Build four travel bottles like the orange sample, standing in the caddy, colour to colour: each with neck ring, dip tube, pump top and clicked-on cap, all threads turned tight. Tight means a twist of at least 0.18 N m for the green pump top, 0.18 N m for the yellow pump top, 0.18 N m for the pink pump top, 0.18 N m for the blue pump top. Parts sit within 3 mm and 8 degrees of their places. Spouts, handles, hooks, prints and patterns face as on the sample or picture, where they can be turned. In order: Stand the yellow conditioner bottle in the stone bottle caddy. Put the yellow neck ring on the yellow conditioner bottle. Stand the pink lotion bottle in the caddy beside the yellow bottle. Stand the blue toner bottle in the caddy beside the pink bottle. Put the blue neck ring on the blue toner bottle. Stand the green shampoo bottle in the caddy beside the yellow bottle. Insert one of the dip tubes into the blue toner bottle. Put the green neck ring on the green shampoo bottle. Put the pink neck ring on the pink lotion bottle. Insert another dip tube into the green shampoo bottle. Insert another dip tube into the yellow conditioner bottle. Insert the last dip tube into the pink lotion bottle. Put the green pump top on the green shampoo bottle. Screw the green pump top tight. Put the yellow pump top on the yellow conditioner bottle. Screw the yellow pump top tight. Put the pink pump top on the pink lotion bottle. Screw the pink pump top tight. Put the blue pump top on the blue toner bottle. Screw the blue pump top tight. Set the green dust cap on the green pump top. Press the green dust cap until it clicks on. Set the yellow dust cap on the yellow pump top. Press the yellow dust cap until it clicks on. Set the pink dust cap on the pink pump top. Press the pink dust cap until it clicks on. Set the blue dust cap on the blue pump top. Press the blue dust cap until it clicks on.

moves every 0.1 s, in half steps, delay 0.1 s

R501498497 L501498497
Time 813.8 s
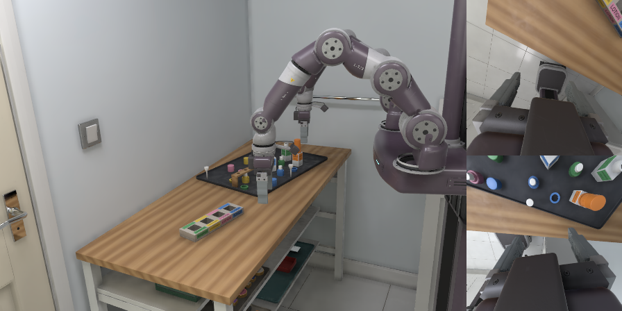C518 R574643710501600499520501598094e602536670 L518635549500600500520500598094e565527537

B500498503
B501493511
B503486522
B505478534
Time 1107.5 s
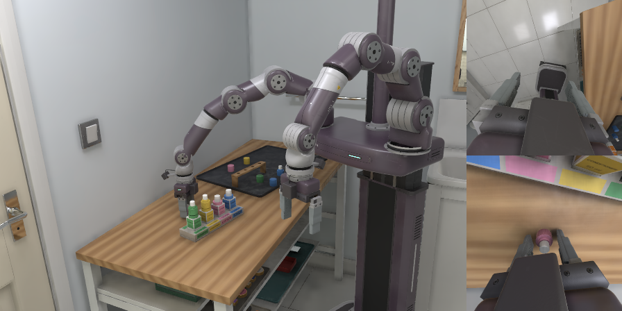C518 R450684622500600500469500405050e499577628 L537635501500600500442500582094e580530528

hold
hold
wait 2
R504484499500500500490
R504468499
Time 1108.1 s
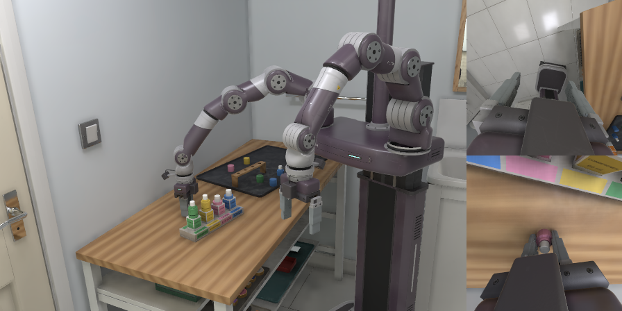C518 R450685622500600500469500405031e499577628 L537635501500600500442500582094e580530528

R508446498
R515430495500496500500
R533416485500490500500
R553408476502484499500
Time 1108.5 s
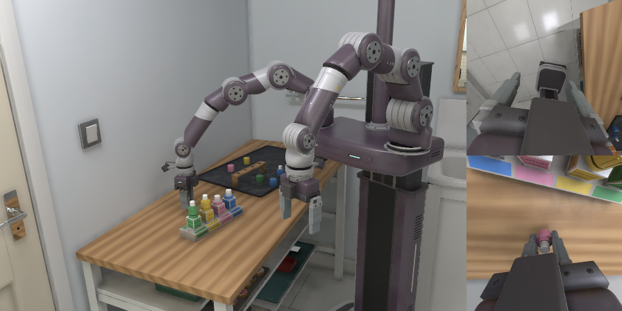C518 R451675622499600500469499405031e500567628 L537635501500600500442500582094e580530528

R572414468501476497500
R584428462501472497500
R586450461499472498500
R581468465499474498500
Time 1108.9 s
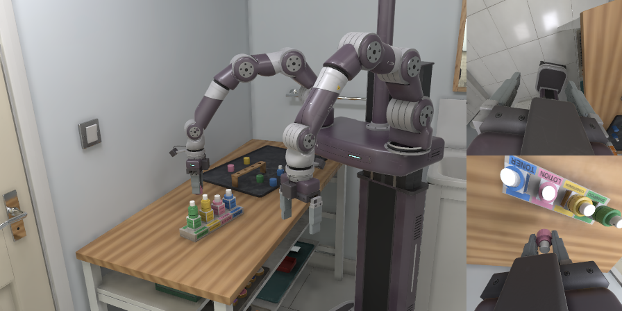C518 R464658615499600500485500401031e510547624 L537635501500600500442500582094e580530528

R568488471499478496500
R553504476499482498500
R531512486499488498500
R515512495
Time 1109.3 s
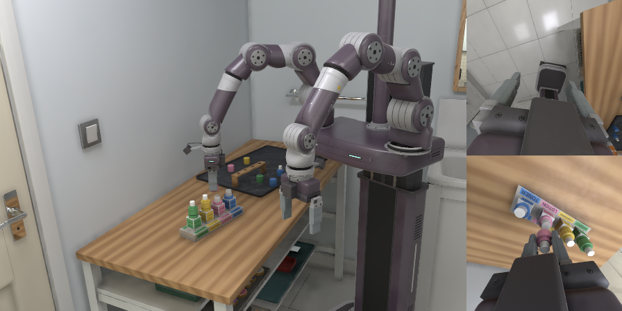C518 R478654609499600500501500400031e518540620 L537635501500600500442500582094e580530528

R506506500
hold
hold
R502498499
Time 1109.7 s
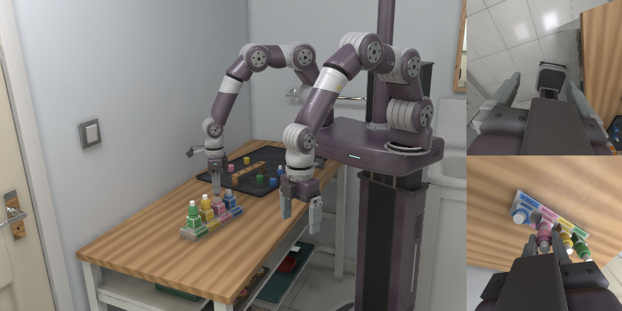C518 R480656608500600500503500400031e518541620 L537635501500600500442500582094e580530528

hold
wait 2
R502504499
R502510499501500502500
R502510499
